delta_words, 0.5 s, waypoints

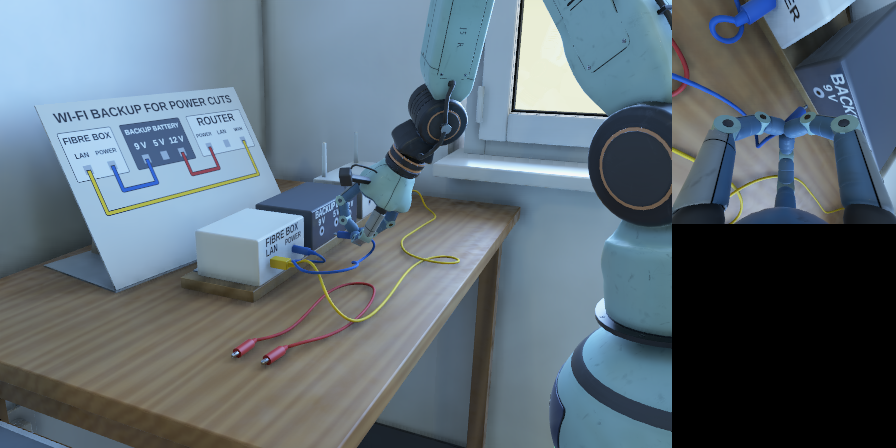R 30 320 971, -47 84 25, 4 -27 96, 1, tips 0 -6 133, 6 5 129, -8 8 133. Base. Camera 1144, 0 29 96, 100 0 0

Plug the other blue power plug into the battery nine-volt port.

R left 19 up 3 away 6 tipaway 1 ccw 1 tipleft 1 close 1t500513490i491494493m515488486 B500500500
